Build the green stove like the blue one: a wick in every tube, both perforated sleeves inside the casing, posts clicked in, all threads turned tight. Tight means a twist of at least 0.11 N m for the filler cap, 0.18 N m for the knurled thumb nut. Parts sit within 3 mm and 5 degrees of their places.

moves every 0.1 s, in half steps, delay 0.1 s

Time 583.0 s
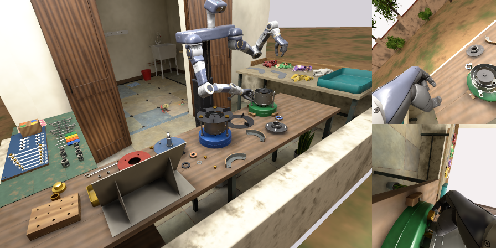C527 R631672671570557458551500586012t515526624i515563625m507544570r490540562l479539556e524624620 L680585682500600500452500588016t515475624i515432626m506456575r490460566l478461560e654589757

R502498509500554500500m500500497r500500497l500500498e493548597
R500500506500556500500t503527491i504477491m500500497r500500497l500500498e524526579
R501500504498556499500
R503498503498558499500t505527491m500500497r500501497l500501498
R503498503499560498500
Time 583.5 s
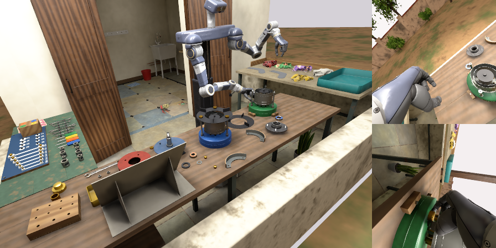C527 R631673671540558429587501550012t512526624i515562625m507544566r491540558l479539553e533630640 L680585683500600500452500588016t515475624i515432626m506456575r490460566l478461560e654589757

R503498503501560498500
R504496507500560500500m500501498r499501499l500501499
R504496509500560500500
R503496513501546498500
R501494511500522500500i504477491r500502499l500501499
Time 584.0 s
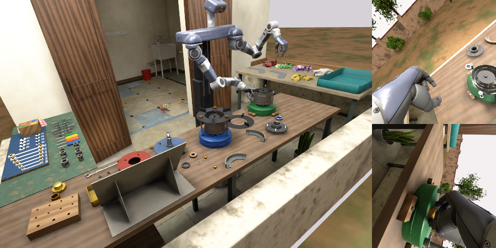C527 R631673670500557418600500499005t514533623i516560624m507545563r490542556l478541551e553622656 L680585682500600500452500588016t515475624i515432626m506456575r490460566l478461560e654589757

hold
R498496514
hold
Rt506511497i498484493
Rt504496502i498496499
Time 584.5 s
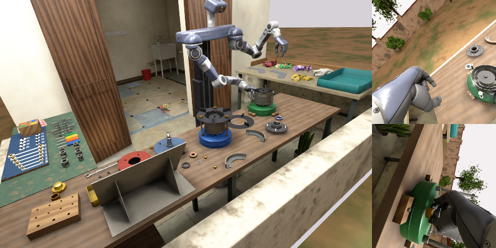C527 R632671669497556417600500496000t510543620i521556624m507545563r490543556l478542551e555621658 L680585682500600500452500588016t515475624i515432626m506456575r490460566l478461560e654589757

Rt504491503i500503501
Rt505490502i501503500
Rt505491501i501503499
Rt505494501i502503499m500500501r500500501l500500501
Rt505490502i499508500m500499505r500499502l500499501
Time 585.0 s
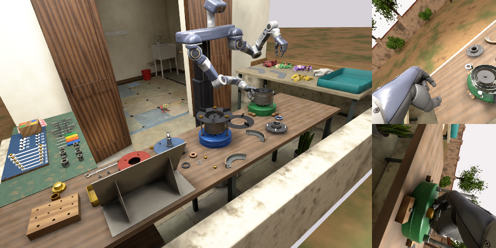C527 R631672671498557418600500497011t512529623i521565625m507545563r490543556l478542551e555621658 L679585683500600500452500588016t515475624i515432626m506456575r490460566l478461560e654589757

Rt504489502i498509500m500500506r500498506l501498505
Rt502492501i496510500m499500506r500499504l500499503
Rt500498500i496509500m499500506r500499506l501499505
Rt499501500i496505500r500499505l501499504
Ri498499500m500500503r500498503l501499504
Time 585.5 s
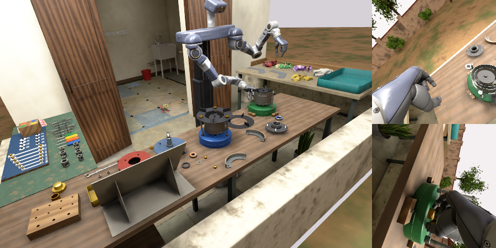C527 R631672671498557418600500498025t515520624i515576625m506544573r490541564l479539557e555621658 L680585683500600500452500588016t515475624i515432626m506456575r490460566l478461560e654589757

Ri500496500r500500502
Rm500500501r500500501
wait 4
R498498501
hold
hold
hold
Re514490493
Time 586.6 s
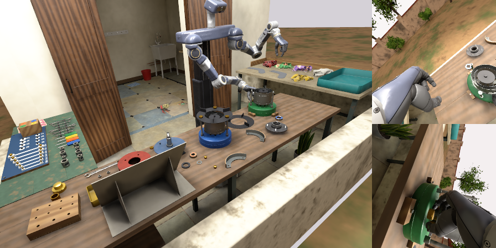C527 R631672672498557418600500498023t515521624i515573625m506544574r490540566l479539559e555621658 L680585683500600500452500588016t515475624i515432626m506456575r490460566l478461560e654589757

R498498501e528478487
Re535470485
Re537468487
Re536466489
Re537464493
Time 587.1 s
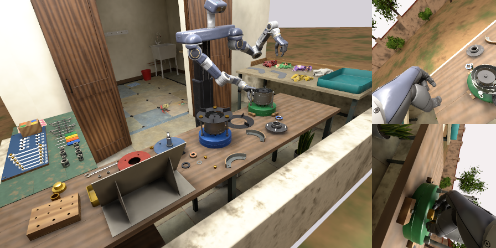C527 R631672672498557418600500498023t515521624i515573625m506544574r490540566l479539559e563614654 L680585683500600500452500588016t515475624i515432626m506456575r490460566l478461560e654589757

Re536460497
Re535458501
Re533458507
Re532458511
Re529456514
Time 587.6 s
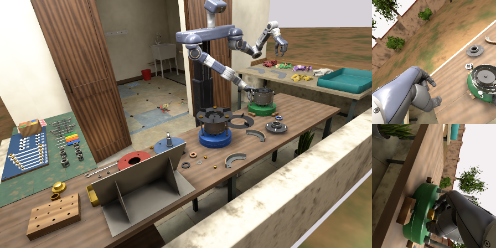C527 R631672672498557418600500498023t515521624i515573625m506544574r490540566l479539559e572603655 L680585683500600500452500588016t515475624i515432626m506456575r490460566l478461560e654589757

Re528456518
Re525456521
Re522456527
Re519456530
Re518458534
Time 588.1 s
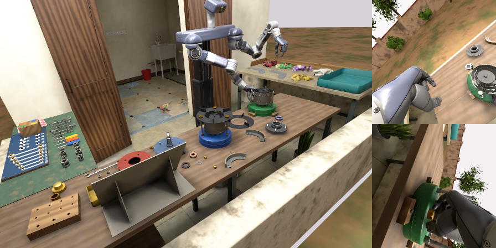C527 R631672672498557418600500498023t515521624i515573625m506544574r490540566l479539559e579591660 L680585683500600500452500588016t515475624i515432626m506456575r490460566l478461560e654589757

Re514462535
Re508474525
hold
hold
R496498499
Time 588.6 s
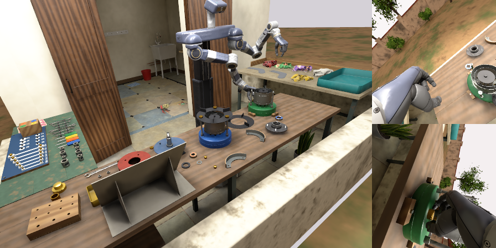C527 R631672672498557418600500498023t515521624i515573625m506544574r490540566l479539559e581585665 L680585683500600500452500588016t515475624i515432626m506456575r490460566l478461560e654589757

hold
R498498501
R497490512
R498480522e498504501
R498474531e496508499
